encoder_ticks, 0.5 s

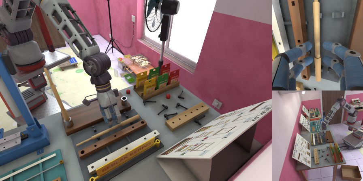R joints 2 48 90 -16 27 -142, 972 -55 61, 27 -14 -95, -85 42 -31, 22, tips 18 -19 147, 18 19 146, -18 19 146, -18 -19 147. Torso joints 415. Base. Camera 1274 -348 572, -41 65 -64, 85 53 1
2069,2591,3070,1861,2356,433,22,18,-19,147,18,19,146,-18,19,146,-18,-19,147,415,0,0,2048

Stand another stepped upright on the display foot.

2073,2635,3044,1853,2339,438,22,18,-19,147,18,19,146,-18,19,146,-18,-19,147,415,0,0,2048
